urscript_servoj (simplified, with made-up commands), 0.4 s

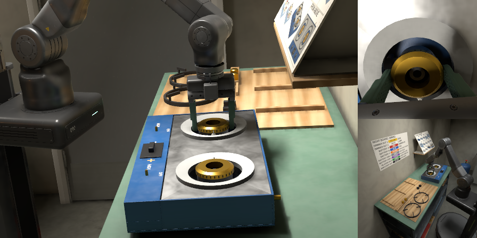R joints 5 50 80 -1 51 68, 597 -112 906, 0 -1 -100, 95 31 -1, 78. Torso joints 499. Base. Camera 1037 -1394 1416, -36 87 -34, 93 35 -8
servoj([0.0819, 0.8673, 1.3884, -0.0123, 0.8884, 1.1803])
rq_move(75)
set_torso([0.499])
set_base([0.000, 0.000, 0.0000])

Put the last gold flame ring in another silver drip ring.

servoj([0.0810, 0.8673, 1.3879, -0.0155, 0.8907, 1.1836])
rq_move(40)
set_base([0.000, 0.000, -0.0005])
